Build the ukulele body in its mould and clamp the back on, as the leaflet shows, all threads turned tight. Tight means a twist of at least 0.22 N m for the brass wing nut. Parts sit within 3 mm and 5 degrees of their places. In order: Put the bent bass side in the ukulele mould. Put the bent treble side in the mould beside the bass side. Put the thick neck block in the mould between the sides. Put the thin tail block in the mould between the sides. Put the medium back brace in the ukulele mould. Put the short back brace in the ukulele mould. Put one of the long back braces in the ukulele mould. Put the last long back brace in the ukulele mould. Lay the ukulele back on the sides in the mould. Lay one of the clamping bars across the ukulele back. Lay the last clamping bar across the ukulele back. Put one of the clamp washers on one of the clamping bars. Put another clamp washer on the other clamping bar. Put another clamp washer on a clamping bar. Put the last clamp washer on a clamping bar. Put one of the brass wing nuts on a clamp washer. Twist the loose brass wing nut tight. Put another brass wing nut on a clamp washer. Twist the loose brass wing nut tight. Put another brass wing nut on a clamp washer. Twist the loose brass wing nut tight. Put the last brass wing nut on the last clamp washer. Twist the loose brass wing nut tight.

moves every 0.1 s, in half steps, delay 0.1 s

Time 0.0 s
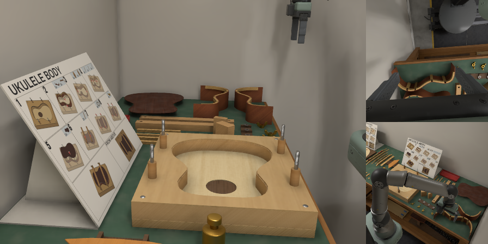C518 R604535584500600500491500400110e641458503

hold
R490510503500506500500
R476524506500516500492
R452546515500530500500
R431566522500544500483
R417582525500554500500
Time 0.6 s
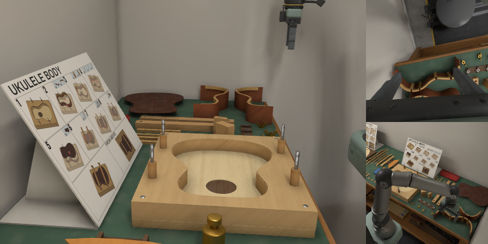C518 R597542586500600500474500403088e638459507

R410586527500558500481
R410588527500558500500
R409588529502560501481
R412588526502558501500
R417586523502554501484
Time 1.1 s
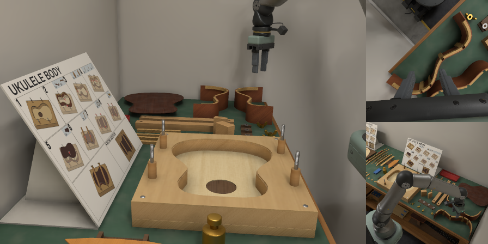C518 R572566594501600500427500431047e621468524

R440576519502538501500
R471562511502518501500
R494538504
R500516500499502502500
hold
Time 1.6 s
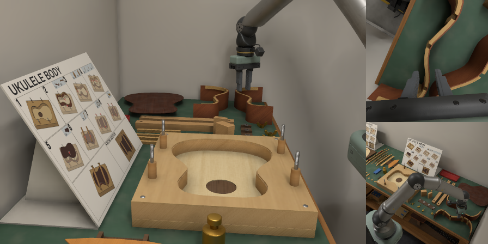C518 R562582597501600500413501450031e607479533

hold
hold
R500516500
R500532500502498501500
R500540500
R500536500
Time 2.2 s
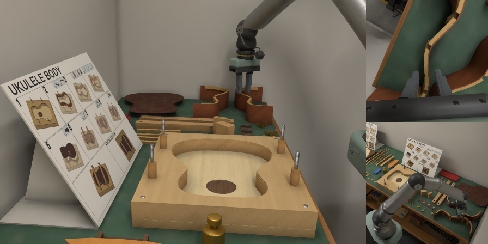C518 R562586597500600500413500450031e607480534

R500522500
R500508500500500500469
hold
hold
hold
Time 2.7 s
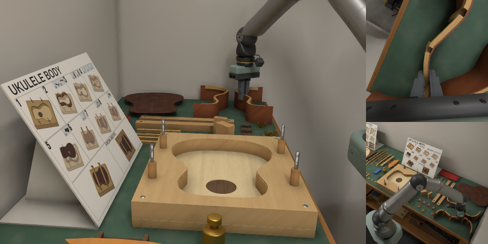C518 R562591597500600500414500450009e605482536

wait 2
R502478501
R501450498
R497418490
R489400477
R477412441
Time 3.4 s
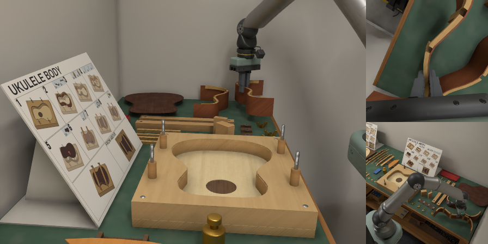C518 R561581596500600501413500450009e608478532

R462440405
R454468386
R453482381
R454488379
R452488379
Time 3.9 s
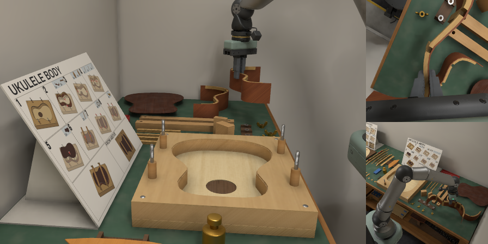C518 R551566571500600501413500450009e612468515

R452490379
R452490379
R452488379
R452486381
R452488381
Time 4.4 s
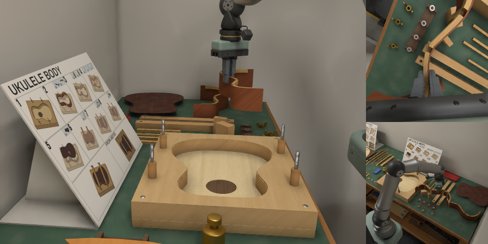C518 R538563538500600501413500450009e612465503

R452490379
R452490379
R452488379e477508477
R452488381
R453488381
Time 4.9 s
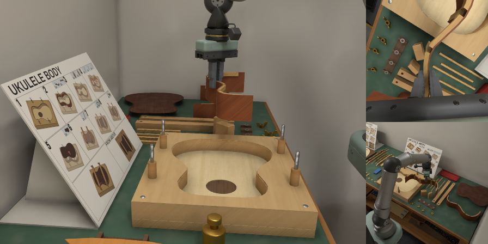C518 R525560504500600501413500450009e608465494

R452488379
R452488379
R452488379
R452492379
R455506384
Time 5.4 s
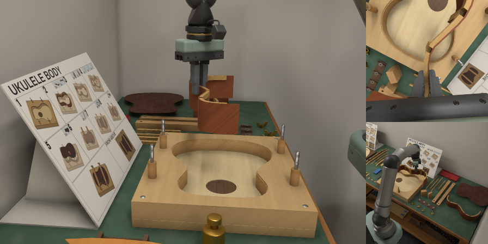C518 R512556471500600501413500450009e597471484

R459524396
R472558430
R487584466
R495580490
R499558497
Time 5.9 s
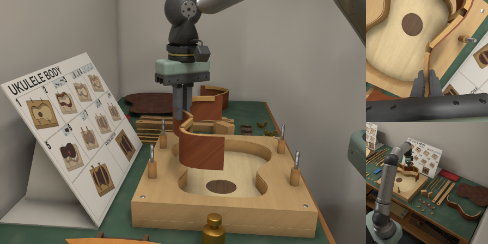C518 R503567448500600500413500450009e585482474

R499530502
hold
hold
hold
hold
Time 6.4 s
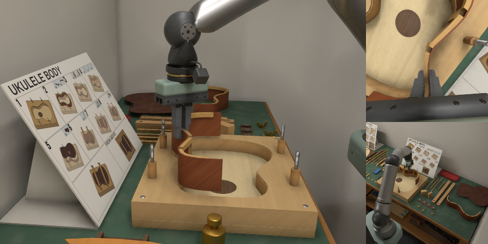C518 R503575448500600500414500450009e583484473

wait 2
R501502498
R503506497
R503508497
R501508498498500499500
R500510500
R499510502
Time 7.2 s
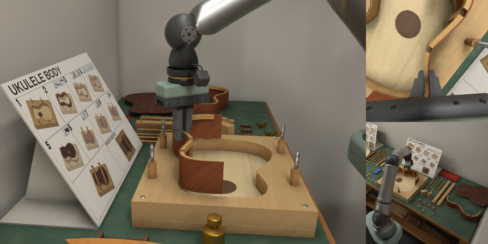C518 R503577447500600500414500450009e583484473

R500510500
R500510500
R500510500
R500510500
R500510500
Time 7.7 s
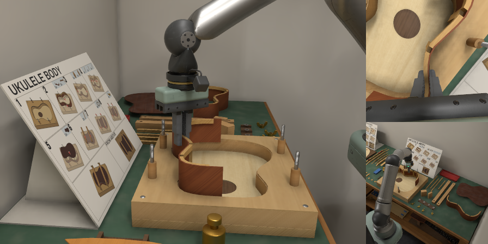C518 R503580447500600499414500450009e582485473

R500510500
R500510500
R500510500
R500510500
R500510500
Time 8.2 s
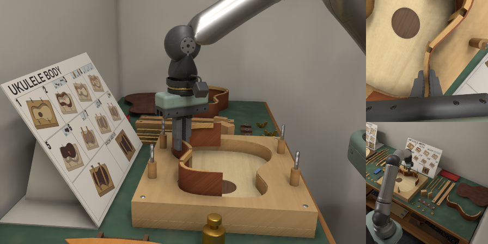C518 R503583447500600499414500450009e581486473

R500508500
R500508500
R500510500
R500510500
R500506500
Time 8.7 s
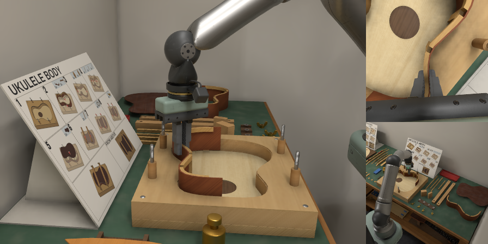C518 R503585447500600499414500450009e580487472

R500504500
hold
hold
R500500500
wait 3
R500500500500500500510
R500500500500500500505
hold
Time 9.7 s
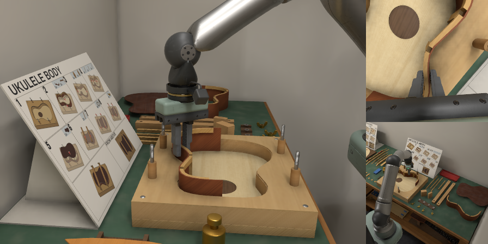C518 R503586447500600500414500450019e580487472

hold
hold
hold
R500482500
R501458503
R503424510500496500500
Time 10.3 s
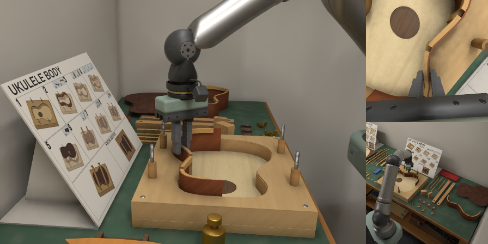C518 R503583447500600500414500450014e580486472

R506406524500492500500
R514424560500480500500
R524456598501466498500
R529486619501458498500
R531502622500456500503
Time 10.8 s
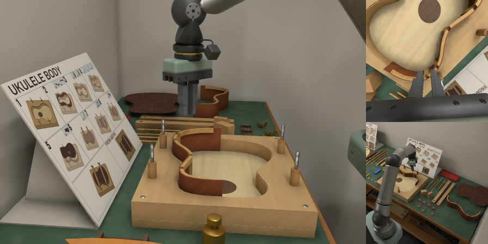C518 R507565464500600500425500434014e589477480

R531510622500456500500
R531510622501456498500
R531510622500456500500
R530510623500456500503
R532510624500456500500
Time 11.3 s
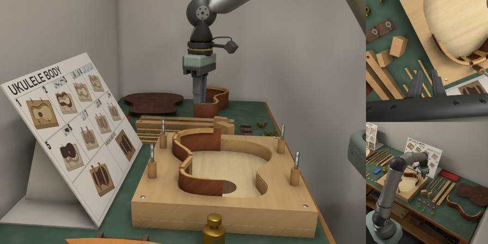C518 R516568497500600500459500409020e597471495

R531510622500456500500
R531508622500456500500
R530510623503456499503
R530510623502456501500e515508559
R531510622500456500500
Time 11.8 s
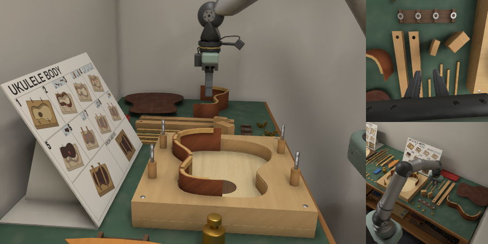C518 R524571531500600500500500400023e602471509

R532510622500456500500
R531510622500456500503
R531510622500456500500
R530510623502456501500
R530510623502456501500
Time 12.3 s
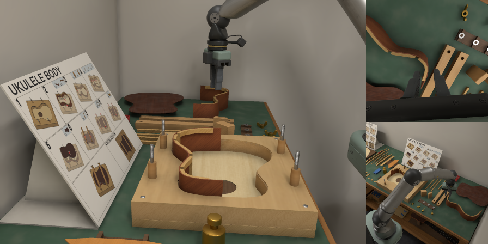C518 R533573565500600499541500409026e605476526

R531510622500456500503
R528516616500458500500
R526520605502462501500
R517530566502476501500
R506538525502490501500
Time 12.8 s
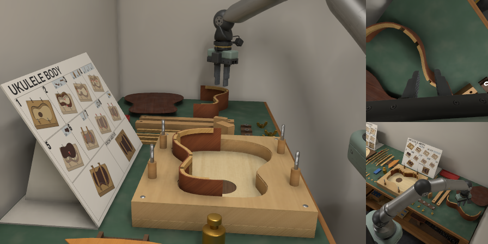C518 R541578596500600500572500431029e608486543

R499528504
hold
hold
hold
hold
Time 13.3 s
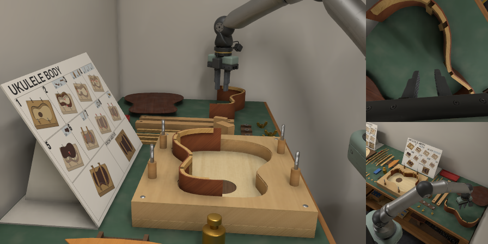C518 R541582597500600500574501432029e607489546

hold
hold
R522492499500502500500
R547484500500504500500
R575476499500506500500
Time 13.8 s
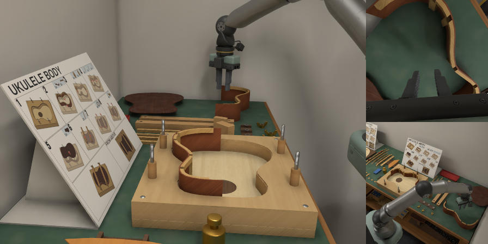C518 R544581597500600501573501431029e608488546

R587478500498508499500
R566502500
R530528500
R504528499
R502510501
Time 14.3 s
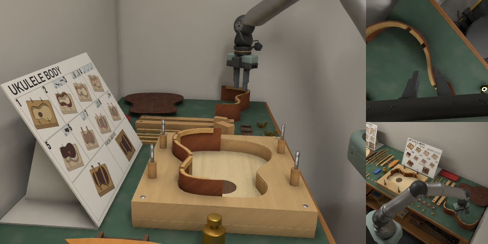C518 R559582597500600500570500429029e618480543

hold
R500500500
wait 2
R508516501
R516530502
R512540502
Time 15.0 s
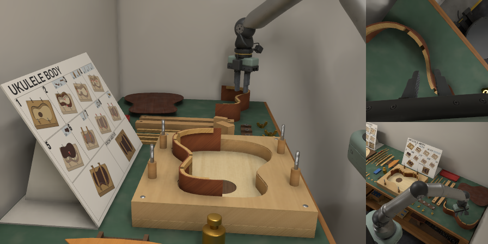C518 R560585597500600500570500429029e618481544

R504538501e498514516
R500524500e498510510
R501508498501500498471e499502502
hold
hold
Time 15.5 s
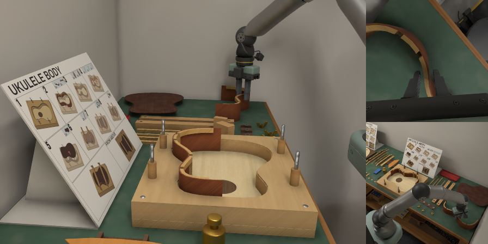C518 R561591597501600500570500429010e618483546

hold
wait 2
R500480500
R501454498
R499424485
R498410465
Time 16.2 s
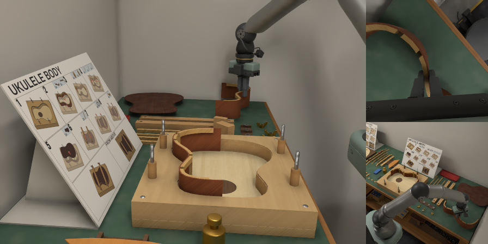C518 R561586597501600500570500429009e618481545

R495424426500498500500
R491450395
R490466380500498500500
R492474376
R490474375498498499500
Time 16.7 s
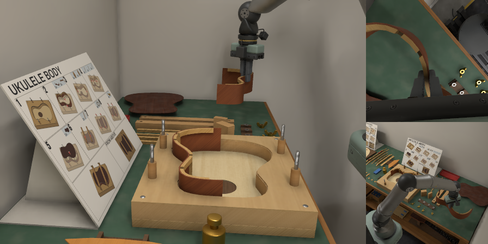C518 R560569576500600501571500430009e624468527

R490474375498498499500
R492474376
R492474376500498500500
R491476378500496500500
R490476375
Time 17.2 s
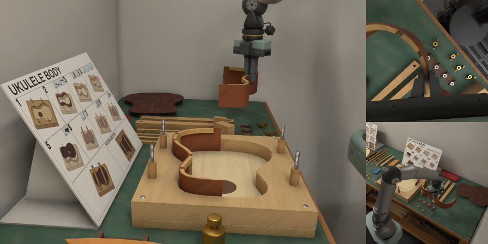C518 R557562541500600501572501431009e629460507

R490474375498498499500
R489474377
R491474378498498499500
R492474376
R490474375499498502500
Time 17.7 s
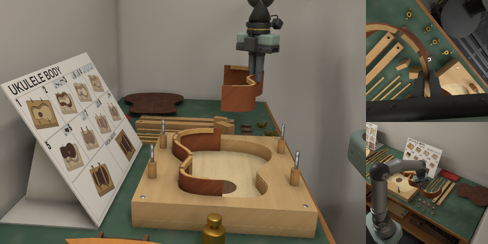C518 R554555507500600501573500432009e635457493

R489474377
R489474377498498499500
R489474377498496499500
R489476377
R491478378e464506506
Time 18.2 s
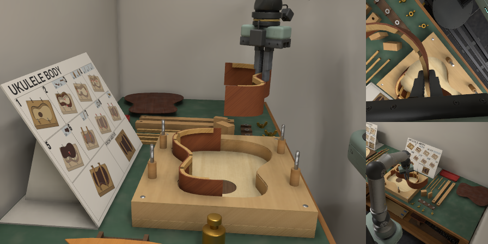C518 R552548473500600501575500434009e635457488

R491498384498498499500
R490524399
R495560430
R499588468
R499600491
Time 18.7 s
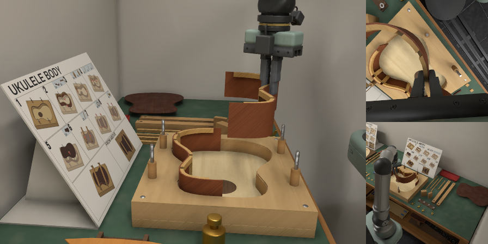C518 R549552444501600501576500435009e620460490

R498598499
R499578502
R502554501
R502528501
hold
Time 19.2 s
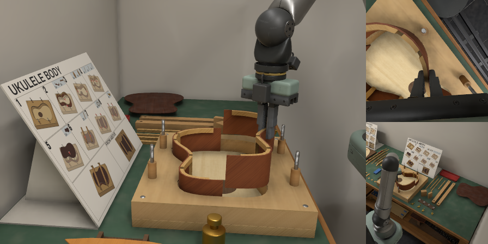C518 R549574443500600500576500435009e607465491

hold
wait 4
R498500499
R496502499
R496504501
R496504501
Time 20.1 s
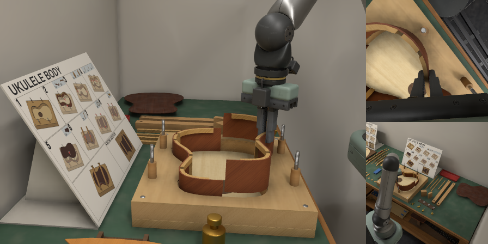C518 R549576443500600500576500435009e606466491

R496506501
R498510499
R500510500
R500510500
R500510500
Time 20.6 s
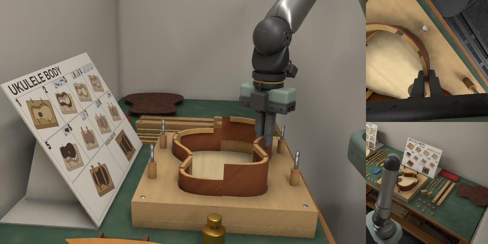C518 R548578443500600500576500435009e604467491

R500510500
R500510500
R500512500
R500512500
R500510500
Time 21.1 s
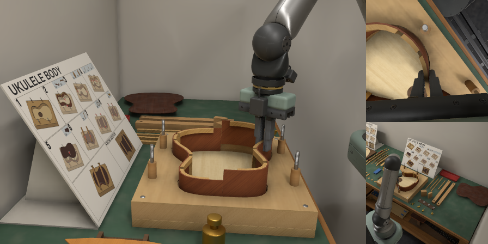C518 R548581443500600500576500435009e603468491

R500510500
R500510500
R500510500
R500510500
R500510500
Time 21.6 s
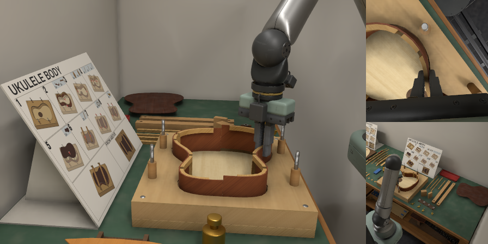C518 R548584443500600500576500435009e601469490

R500510500
R500508500
hold
hold
R500500500
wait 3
R500500500500500500510
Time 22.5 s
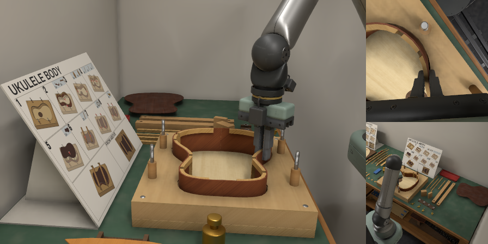C518 R548586443500600500576500435009e600469490

R500500500500500500505
hold
hold
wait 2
R500482500
R502460501
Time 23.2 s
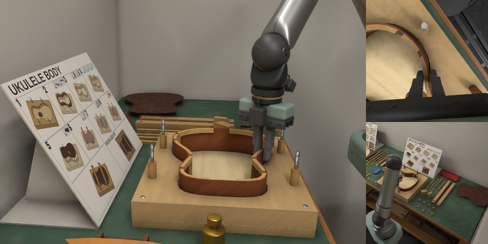C518 R548586443500600500576500435014e600469490

R500430506
R495412519
R489428555500504500500
R482460591500508500510
R477492611500510500500
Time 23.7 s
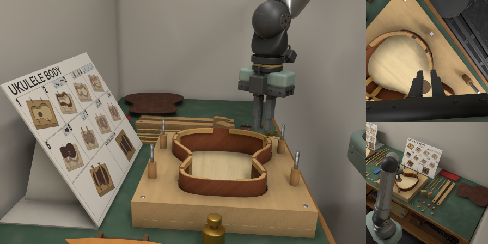C518 R547568449500600500575500434014e612463492

R477512617500510500512
R477522617501510498500
R477522617501510498510
R477522617502510501500
R477522617502510501510e487514547
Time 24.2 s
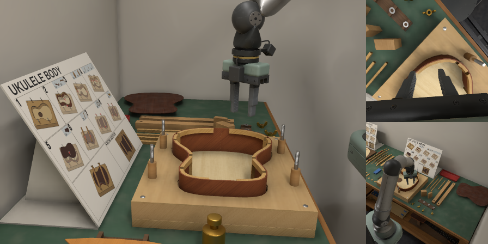C518 R541571481501600500568499427044e614463501

R477524611500510500500
R480530597500508500508
R488536557
R494538521502502501500
R501526503
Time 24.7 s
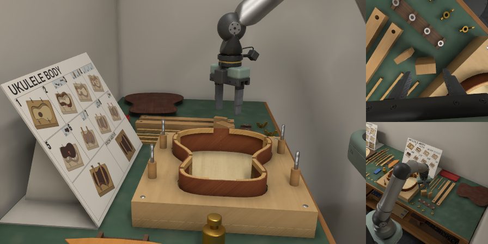C518 R536578507501600500563499422062e609468512

hold
hold
hold
hold
R498518499
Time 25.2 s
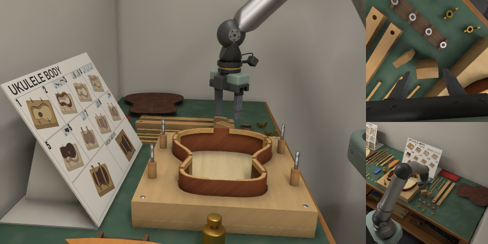C518 R536582507500600500562500422062e608469513

R498538499
R498548499
R500542500499500502500
R501526498
R500508500500500500460
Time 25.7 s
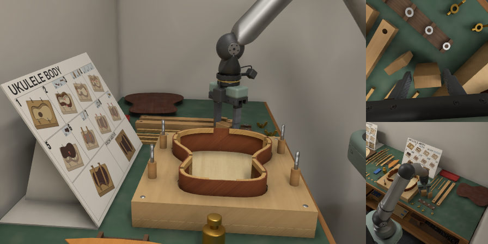C518 R536591507500600500562500422062e603472515

R500500500500500500460
R500500500500500500460
R500500500500500500490
R500500500500500500490
R500500500500500500490
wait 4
R500480500
R500454500
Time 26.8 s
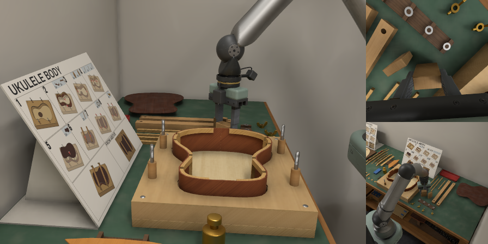C518 R535592507500600500562500422049e602472515

R500422500
R500402494500498500500
R496398469500490500500
R491412437500482500500
R485450405500476500500
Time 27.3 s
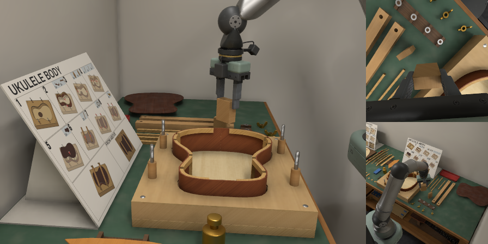C518 R535570504499600500565501424049e613465509

R484486386501470498500e476506483
R482504379501466498500
R482506379498466499500
R483506377497466501500
R483508377499466502500
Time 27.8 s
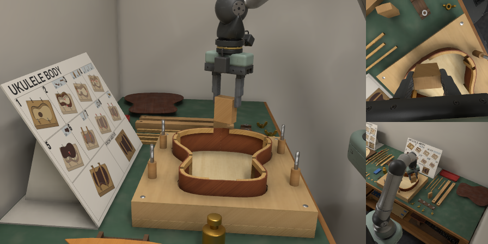C518 R531565474500600500584500445049e607467503

R483508375500466500500
R483508377500466500500
R482508379500466500500
R483508377499466502500
R483510377499468502500e442546449
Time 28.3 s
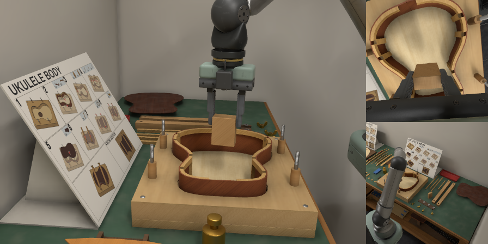C518 R526567440500600501597500475049e592475492

R484520386500470500500e443552445
R489550418498478499500
R495574449497486501500
R497570480499494502500
R498554495500498500500
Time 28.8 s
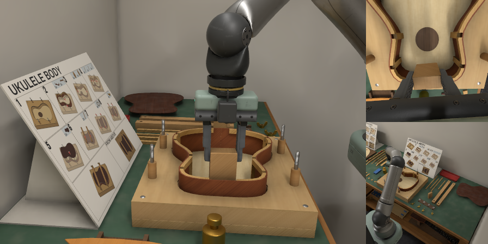C518 R522577415500600500600500499049e578488479

R500528500
R501508503
hold
hold
hold
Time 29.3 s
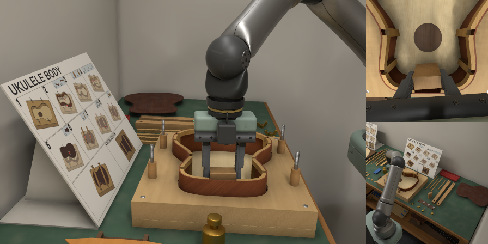C518 R522584414500600500600500500049e576490478

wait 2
R499500497
R499502496
R500504494
R501502492
R500502494
